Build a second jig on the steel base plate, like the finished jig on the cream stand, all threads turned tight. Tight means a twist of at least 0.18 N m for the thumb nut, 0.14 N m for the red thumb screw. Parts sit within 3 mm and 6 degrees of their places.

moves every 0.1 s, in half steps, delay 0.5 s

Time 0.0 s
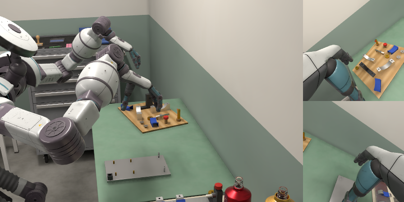C521 R485654640499600501600501504119t521486652i530630654m506630655e427638534 L460653786500600500400500497119t521513652i530370654m506370654e361675829

hold
R500498500 L500498500
R500490500e503508506 L500490500e492482503
R498480500e505510511 L498480500e485466507
R498470500e505500511 L498470500e485456507
R498464500e503490510 L500466500e487454505
R500456500e501480512 L500456502e487446505
R500452500e503476512 L500450500e489442505
R500444500e505474515 L500444500500500498500e496442504
R500450500500500498500e503474512 L500450500e498450502
R500458502e501474508 L500456500e498458500
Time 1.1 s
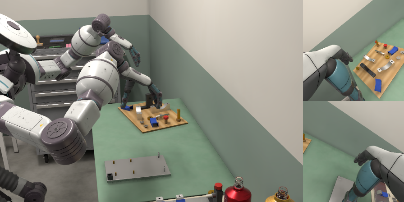C521 R485648640500600501600500504119t521486652i530630654m506630655e428638536 L459648786500600500400500497119t521513652i530370654m506370654e358665831

R500464500e499474508 L500464498e496462500
R500462500e499470508 L500462500e496458500
R500458500e499468508 L500458500e498456500
R500458500e499468506 L500458500e496458500
R500456500e499466506 L500458500e498458500
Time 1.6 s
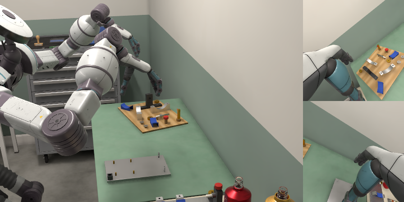C521 R485635640500600501600500504119t521486652i530630654m506630655e429631539 L459634786501600500400501497119t521513652i530370654m506370654e357651831

R500464500e497470506 L500462500e496462500
R500460500e497468506 L500460500e496458500
R500458500e497466506 L500460500e496458500
R500460500e497466506 L500460500e496460500
R500462500e495466506 L500460500e496462500
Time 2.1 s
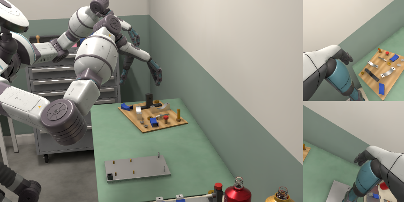C521 R485623640500600501600500504119t521486652i530630654m506630655e428623541 L459623786501600500400501497119t521514652i530370654m506370654e356639831

R500458500e495464506 L500456500500500498500e496460498
R500454500e493462505 L498454500e496458498
R498454500500500498500e491462505 L498456500e494454497
R498454500e491460505 L500456500e494452497
R498456500e491460507 L500456500e494454497
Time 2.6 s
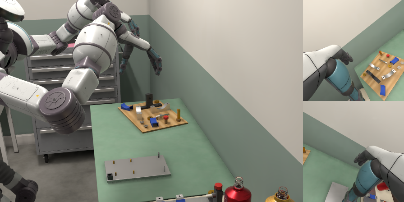C521 R485612640500600501600500504119t521486652i530630654m506630655e428614542 L459612786501600500400501497119t521514652i530370654m506370654e356628831

R500460500e489460505 L500458500e494456497
R500462500e489462507 L500460500e494458497
R500466500e487466507 L500464500e492462495
R500462500e485464509 L500464500e492460495
R500462500e483464508 L500462500e492458495
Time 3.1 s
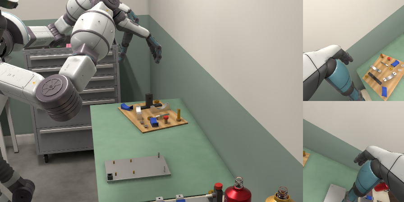C521 R485599640501600501600499504119t521486652i530630654m506630655e425603544 L459599786502600500400502497119t521513652i530370654m506370654e355615830

R500470500e481468510 L500468500e491462493
R502480500e477472508 L500478498e487464493
R502490500500500502500e481484510 L502490500500500502500e489474493
R502502500e491504511 L504502500e496488496
R504510500e501514508 L504508500500500502500
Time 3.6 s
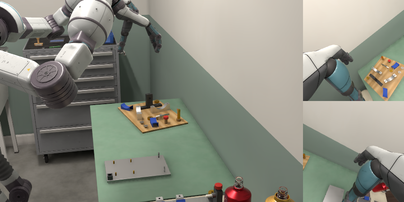C521 R485589640501600501600499504119t521486652i530630654m506630655e422593546 L459589786502600500400502497119t521513652i530370654m506370654e353604829

R504504500
hold
R496490500500500500500
hold
R498496500 B500498500
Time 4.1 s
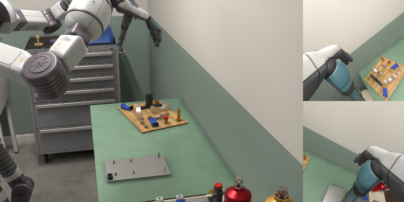C521 R485586640499600501600501504119t521486652i530630654m506630655e418591548 L459586786500600500400500497119t521514652i530370654m506370654e351599828

B501493500
L502498498 B502487500
B502486500
B501491500
hold
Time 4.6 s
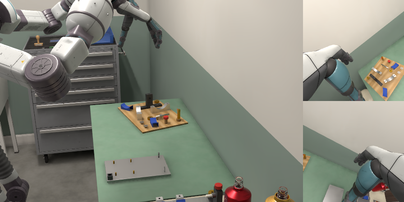C521 R485586640499600501600501504119t521486652i530630654m506630655e418591548 L459586786500600500400500497119t521514652i530370654m506370654e351599828

hold
hold
hold
hold
hold
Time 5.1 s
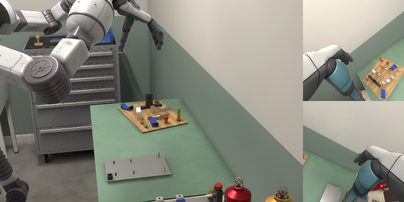C521 R487587633499600502600501504119t521486652i530630654m506630655e419591543 L461585779500600500400500497119t521514652i530370654m506370654e352599822

hold
hold
hold
hold
hold
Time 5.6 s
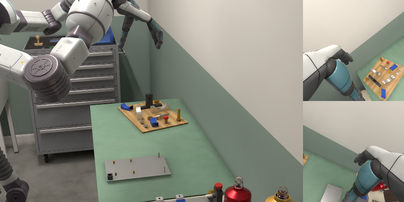C521 R486586635499600501600501504119t521486652i530630654m506630655e419591543 L460586781500600500400500497119t521514652i530370654m506370654e352599823

Li501500500m501500500
R500500498 Li503500500m502500500
L500500500i503500500m503500500
hold
hold
